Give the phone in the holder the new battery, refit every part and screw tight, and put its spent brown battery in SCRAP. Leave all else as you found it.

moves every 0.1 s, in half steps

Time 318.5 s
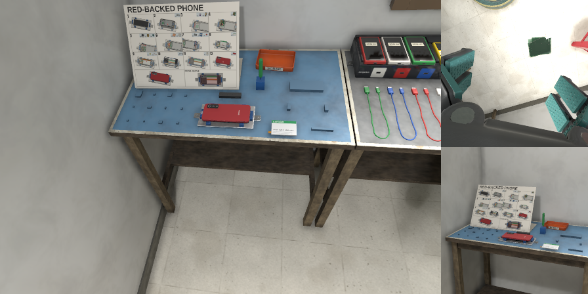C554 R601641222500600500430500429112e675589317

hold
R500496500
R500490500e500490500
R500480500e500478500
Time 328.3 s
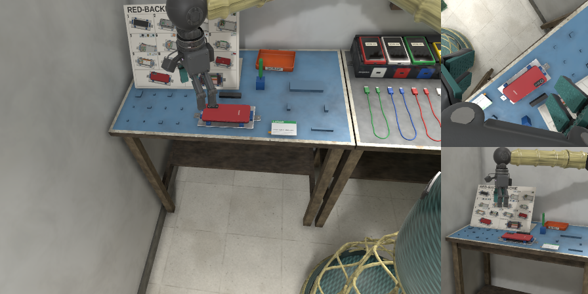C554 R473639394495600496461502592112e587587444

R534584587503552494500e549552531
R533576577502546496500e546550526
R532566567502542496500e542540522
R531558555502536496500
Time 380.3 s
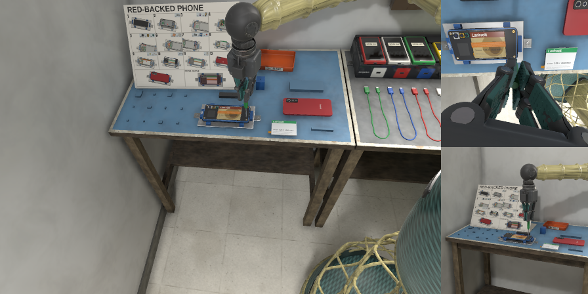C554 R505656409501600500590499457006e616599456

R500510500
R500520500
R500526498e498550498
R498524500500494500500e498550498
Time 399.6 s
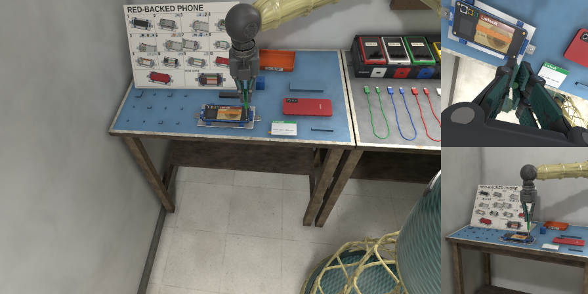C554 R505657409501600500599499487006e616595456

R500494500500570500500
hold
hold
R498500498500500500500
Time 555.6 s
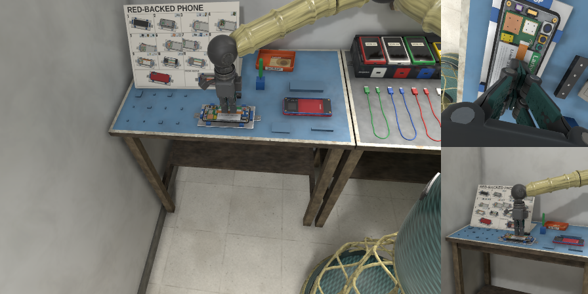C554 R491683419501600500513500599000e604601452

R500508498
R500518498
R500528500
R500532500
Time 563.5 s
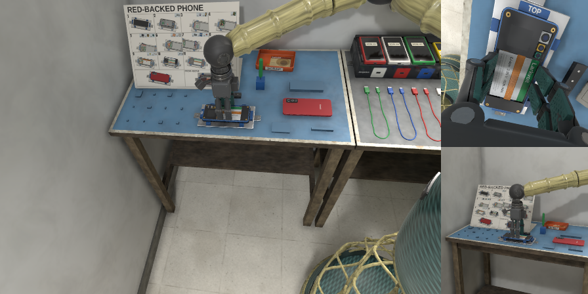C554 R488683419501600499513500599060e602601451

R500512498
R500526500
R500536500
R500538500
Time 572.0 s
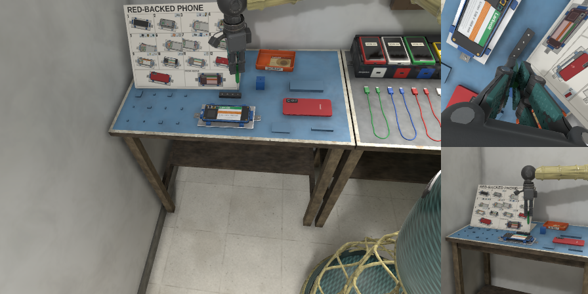C554 R499660444500600500482500598006e619600457

R498516496
R498516498
R498510500
hold
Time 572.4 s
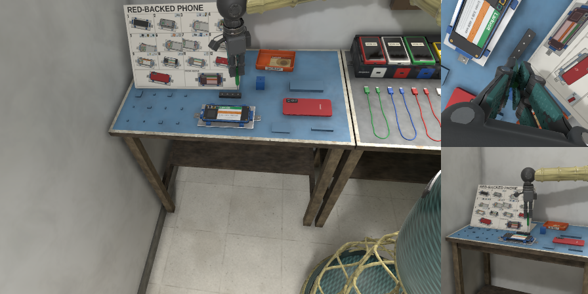C554 R499663444500600500482500598007e619601457

R500500498
R500492498
R500484498498498500500
R498480500500482500500
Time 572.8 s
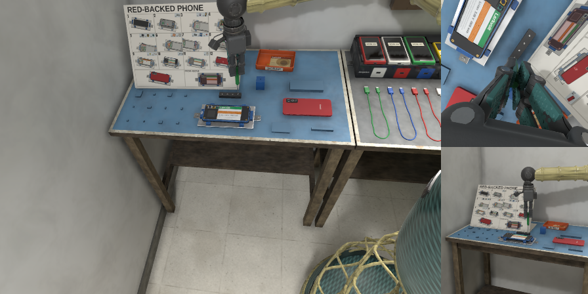C554 R499661444500600500481500598006e619600457

R498480500500460500500
R500478498500434498500e500496500
R502474496500414498500
R505478490498402500500
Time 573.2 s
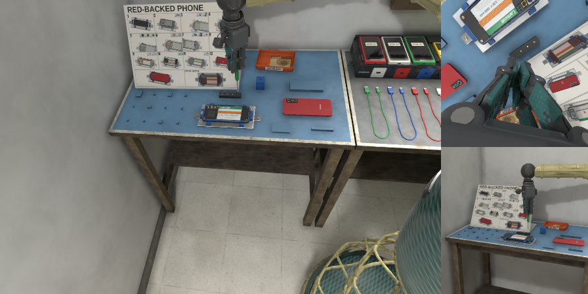C554 R499656444501600500440500580006e619598457

R506484482498394500500
R510494475500392500500e506502503
R513498471500392500500e508508501
R513502469498392500500e508506503
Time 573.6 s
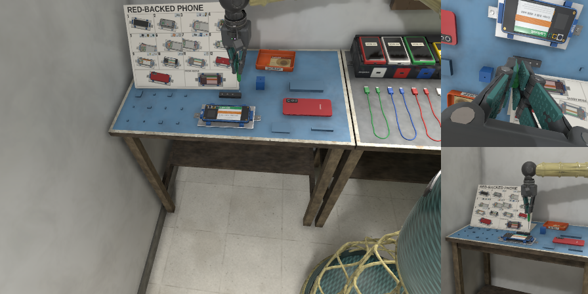C554 R501654439500600500401500514006e620598457

R513502467498392498500e506504501
R513498467500392500500e506500503
R513500467500392500500
R513498469498392500500
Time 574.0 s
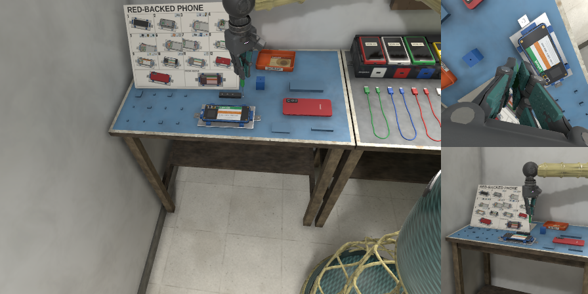C554 R504654432500600500421500438006e622598458

R513504467498392498500e502502500
R513500469500398500500e502504500
R513500471500406500500e504508502
R508502481498430500500
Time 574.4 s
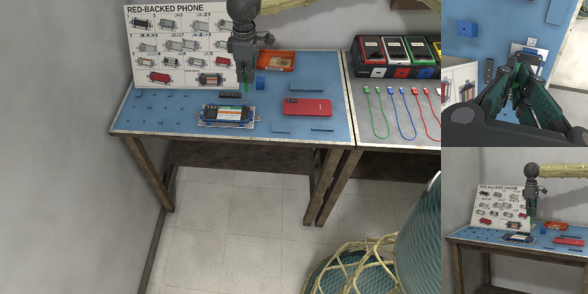C554 R506655426501600500485500401006e623598458

R505512486498456500500
R503512494500478500500
hold
hold
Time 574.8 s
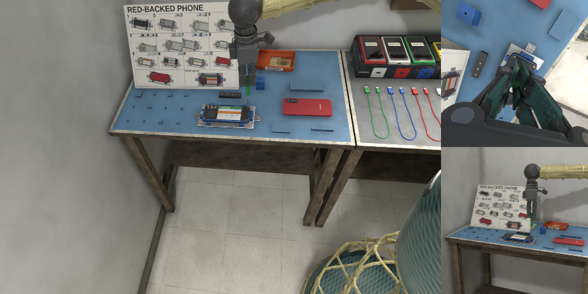C554 R507657424501600499506499400006e623599458

hold
hold
Re498510500
R500504498
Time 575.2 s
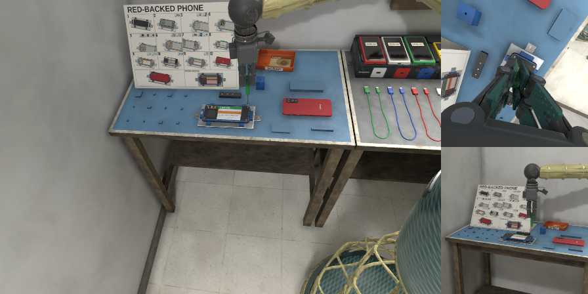C554 R507657424501600499506499400006e623600458

R498508496
R498508498
R500508498
R500506500
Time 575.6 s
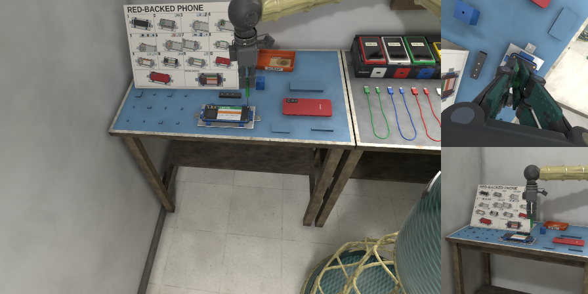C554 R507658424501600499506499400006e623601458

R500506500
hold
hold
hold
R500500500
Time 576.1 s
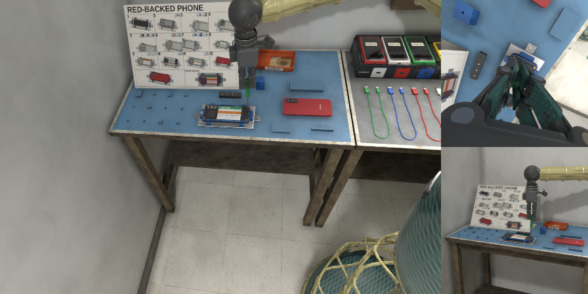C554 R507659424501600500506499400006e623601458

R500504500
R500508500500506500500
R498510500500542500500
R498514500500582500500e500506500
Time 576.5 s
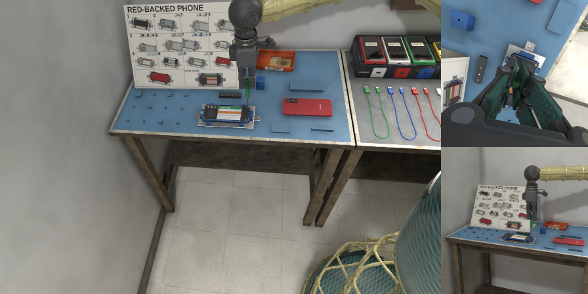C554 R507659424501600499493499400006e623601458

R500514500500600500500e502510500
R500514500500604500500e500508500
R500514500500606500500e502510500
R500514500500606500500
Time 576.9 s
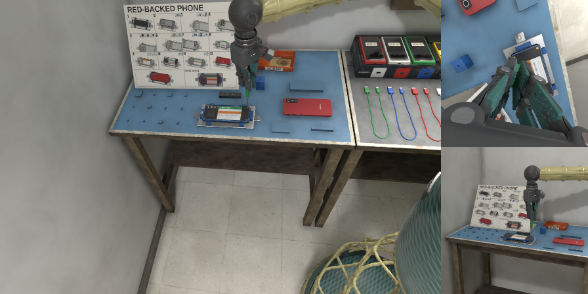C554 R507659424500600500421500439006e623602458

R500514500500606500500
R500514500500606500500e500504500
R498514500500606500500e500508500
R500514500500606500500e500508500
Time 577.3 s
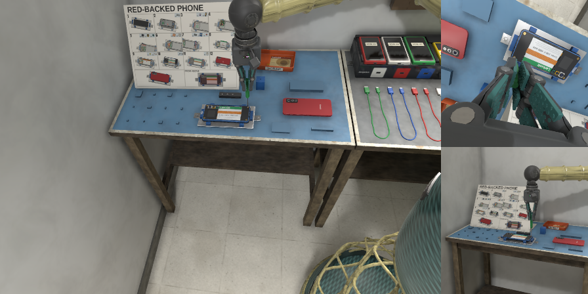C554 R507659424500600500401500512006e623601458

R500514500500606500500
R500514500500604500500
R500514500500604500500
R500514500500606500500
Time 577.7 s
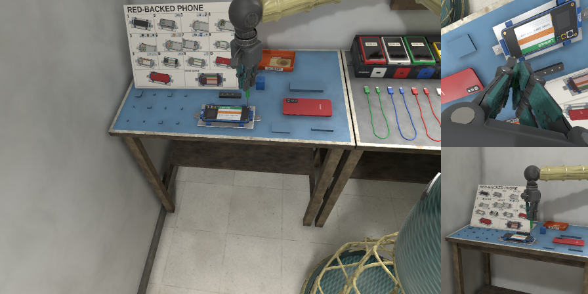C554 R507659424500600500437500578006e623600458

R500514500500606500500
R500514500500606500500
R500514500500606500500
R500514500500606500500
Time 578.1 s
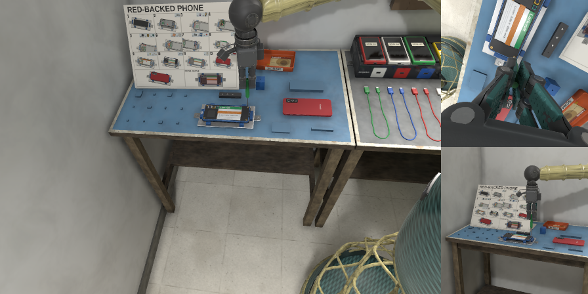C554 R507659424500600500510500600006e623598458

R498514500500606500500
R498514500500606498500
R500514500500606500500
R500514500502606500500
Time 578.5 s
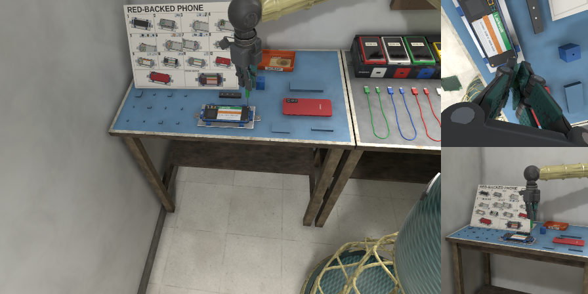C554 R507659424501600500577500564006e622595458

R500514500502604500500
R500514500500606500500
R500514500500606500500
R500514500500606500500
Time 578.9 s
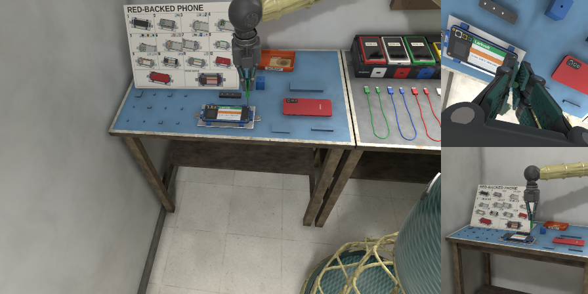C554 R507659424501600500600499493006e623593457

R500514500500606500500
R498508500500586500500
R498496498500544500500
R500490498500494500500
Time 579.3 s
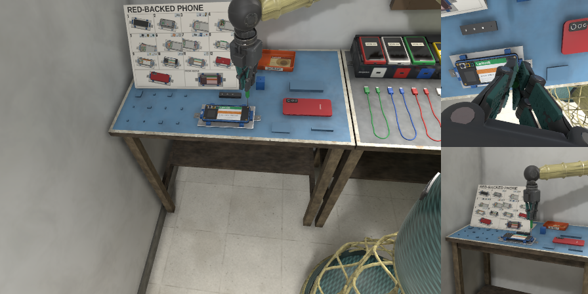C554 R507659424501600499586499448006e622591457

R500490500500442500500
R500494500500410500500
R500500500500398500500
R500500498500396500500
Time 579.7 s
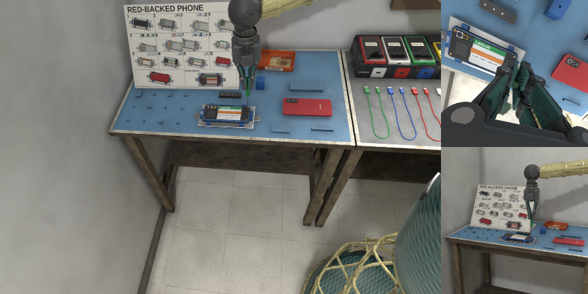C554 R507658424501600500599499511006e623590457

R500500498500396500500
R500498498500396500500
R498500500500396500500
R498500500500396500500
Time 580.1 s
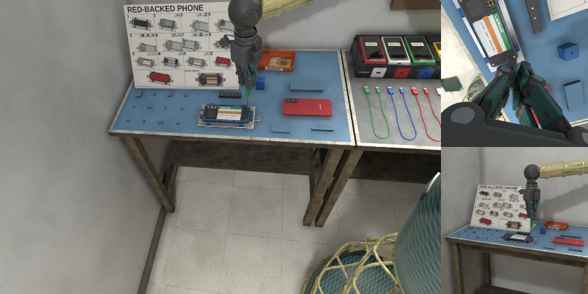C554 R507658424501600500564500577006e622589457

R500500500500396500500e501598506
R500500498500394500500
R504506502498388498500
R502500502500390500500
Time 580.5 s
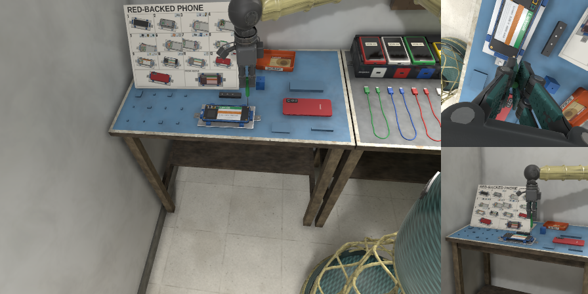C554 R507658424501600499492501600006e623601458

R500498496500394500500
R498498498500394500500
R498500500500396500500
R500500500500396500500
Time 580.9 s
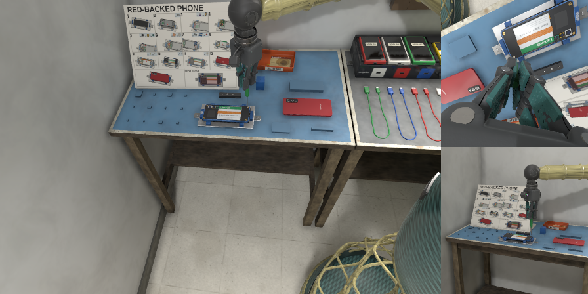C554 R507658424500600500424500565006e623599458

R502498498500396500500
R500498498500396498500
R500500500500396498500
R500502500498396500500
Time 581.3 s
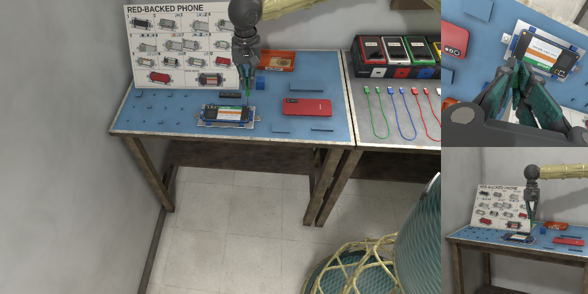C554 R507658424501600500400501494006e623597458

R500500500498396500500
R500498500500394500500
R498496498500396500500
R498494498500396500500e500540502
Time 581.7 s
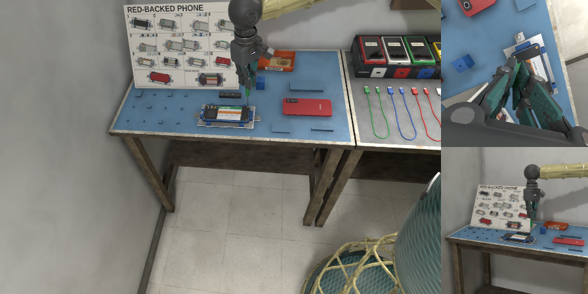C554 R507658424501600499426500433006e623596458

R500492500500396500500
R502496502500396498500e500514502
R500490500500398500500
R500494496500432500500
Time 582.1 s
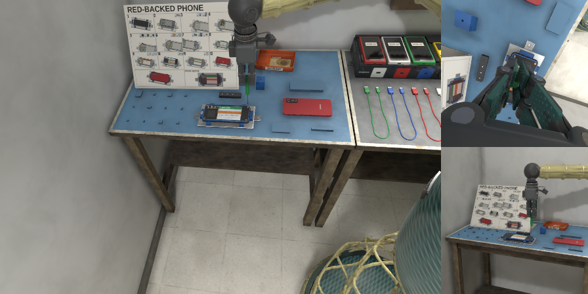C554 R507656424500600500500500400006e623600458

R500498498500472500500
R500500500
hold
R500500498500500500500
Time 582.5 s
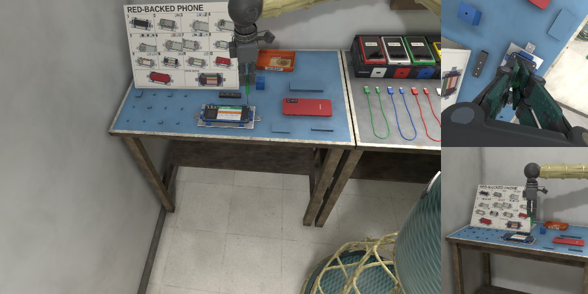C554 R507656424501600499506499400006e623600458

R500508498
R500518498
R498524500
R498524500500502500500
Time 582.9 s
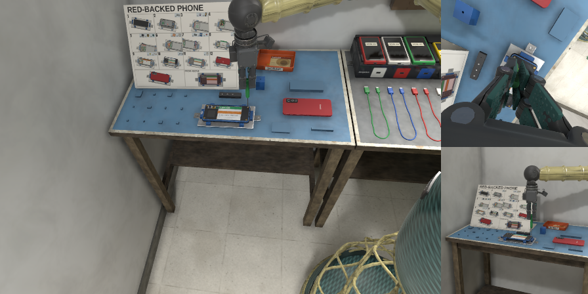C554 R507659424501600499506499400006e623601458

R498514498500534500500
R500514498500576500500e502514500
R500514500500598500500e502520500
R500514500500604500500e502516500
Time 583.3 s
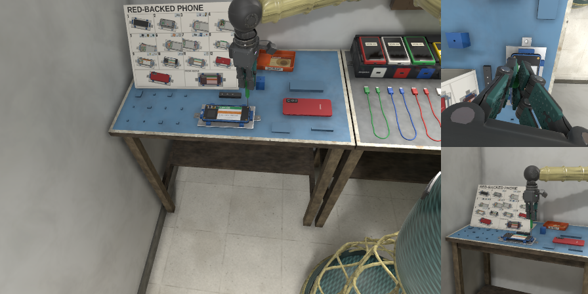C554 R507659424501600500462500407006e623602458

R500514500500606500500e500506500
R500514500500606500500e502508500
R500514500500606500500e502510500
R500514500500606500500e500504500
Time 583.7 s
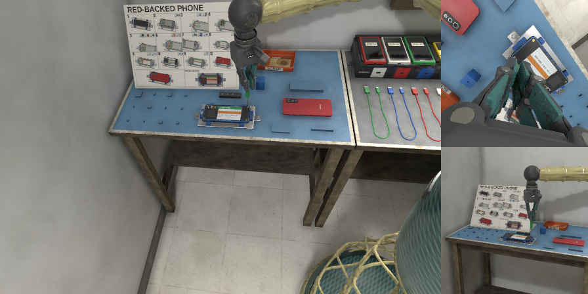C554 R507659424501600500405501470006e623603458

R500514500500606500500e500504500
R500514500500606500500e502510500
R500514500500606500500e502512500
R500514500500606500500
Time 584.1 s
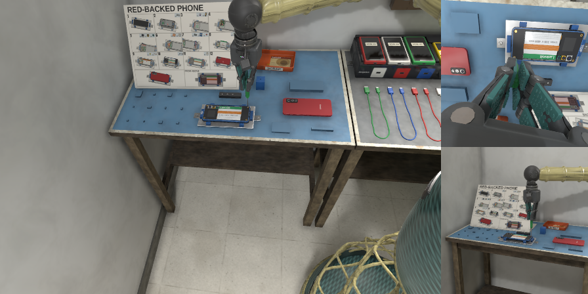C554 R507659424501600500411501545006e623603458

R500514500500606500500
R500514500500604500500e502510500
R500514500500604500500
R500514500500606500500
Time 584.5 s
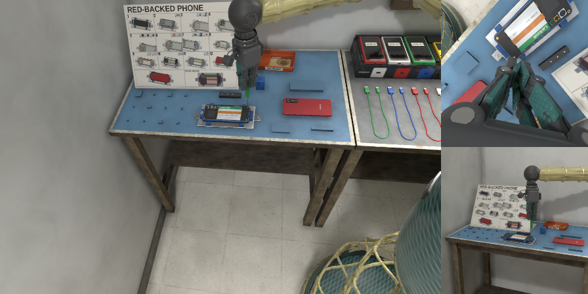C554 R507659424501600500467500594006e623603458

R500514500500606500500e502510500
R500514500500606500500e502514500
R500514500500606500500e502510500
R500514500500606500500e502508500
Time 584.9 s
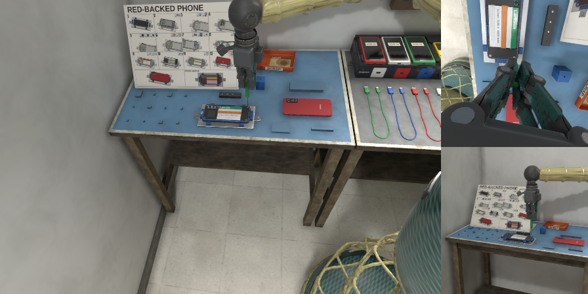C554 R507659424501600500542500591006e623604458

R498514498500606500500e500504500
R498514498500606500500e500504500
R498514500500604500500e502512500
R500514500500606500500e502512500
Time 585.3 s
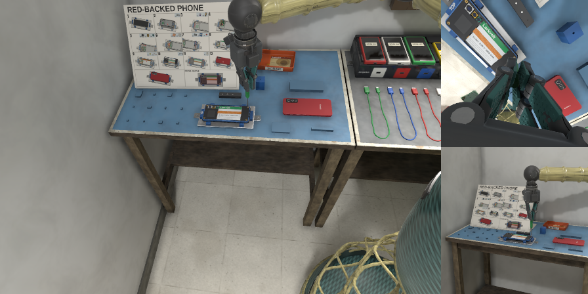C554 R507659424501600500594499535006e622604458

R500514500500606500500e502510500
R500514500500606500500e502508500
R500514500500606500500e502508500
R500510500500594500500e502508500
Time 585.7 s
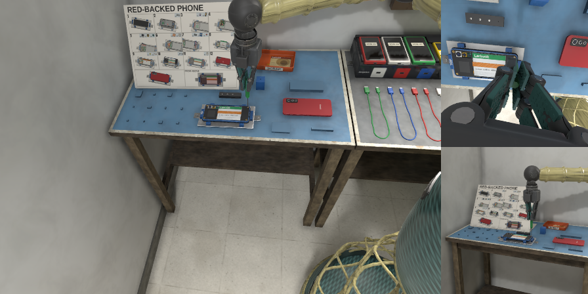C554 R507659424501600500595499468006e622605458

R500500500500554500500
R500490500500506500500
R500490498500452500500
R500492498500414500500
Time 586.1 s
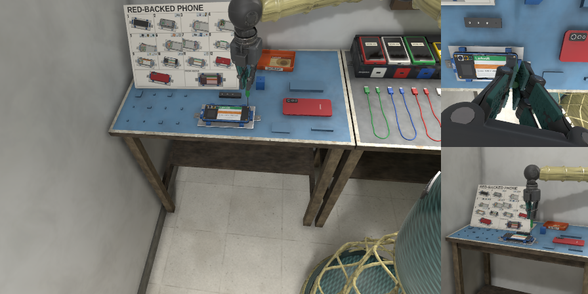C554 R507658424501600500595499469006e623604458

R498498498500398500500e500502500
R498500500500396500500
R500502500500396500500
R500498500500396500500e500498500
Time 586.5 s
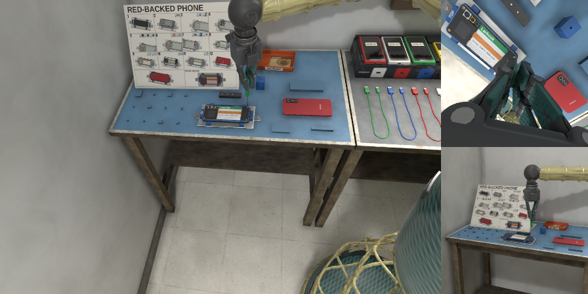C554 R507658424501600500590500545006e623603458

R500498498500396500500
R500500498500396500500e500500500
R500500500498396500500
R500500500498396498500e500502500
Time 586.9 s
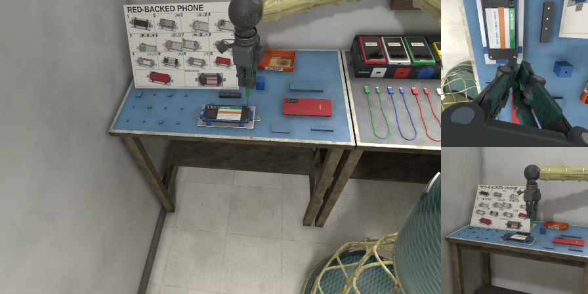C554 R507658424500600500542500591006e623603458

R500498500500396500500
R498500498500396500500e500500500
R500500498500396500500
R500500500500396500500e500500500
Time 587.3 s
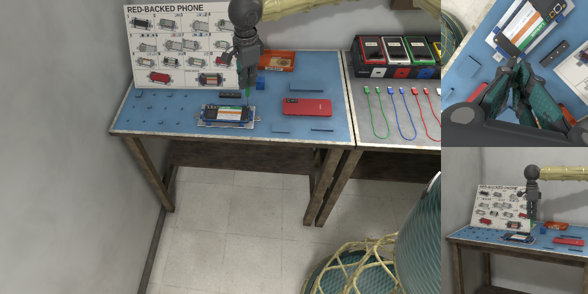C554 R507658424500600500458500591006e623603458

R500500500500396500500
R500498498500394500500
R500498498500394500500
R500500500500396498500
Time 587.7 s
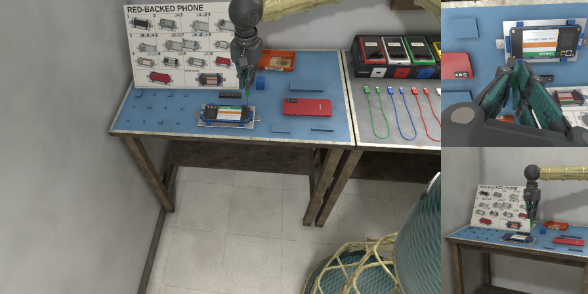C554 R507658424500600500406500535006e623602458

R500500500498396498500
R498500498498396500500
R500500498500396500500
R500498500500396500500
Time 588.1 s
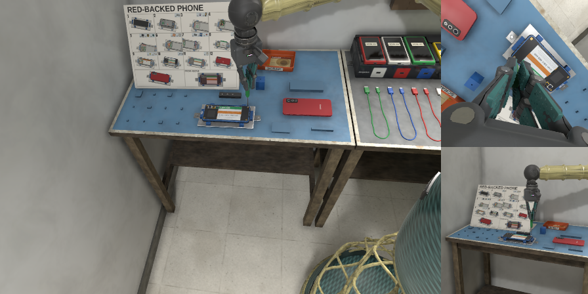C554 R507658424501600500409501460006e623600458

R500496500500396500500
R500494500500396500500
R500492500500396500500
R500492498498396500500
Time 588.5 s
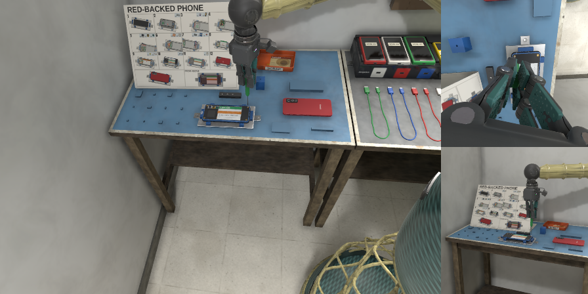C554 R507657424500600500463500407006e623597458

R500492498498396500500
R500494500500424500500
R500496500502464500500
hold
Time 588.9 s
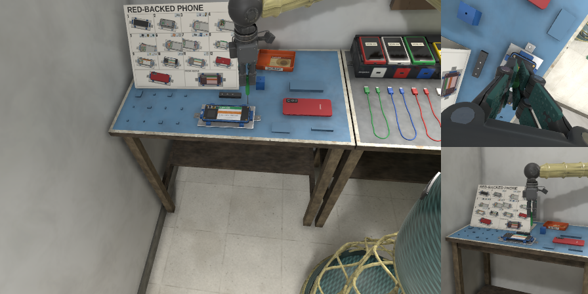C554 R507656424501600500506500400006e623596458

hold
R498510498
R498520500
R500526500
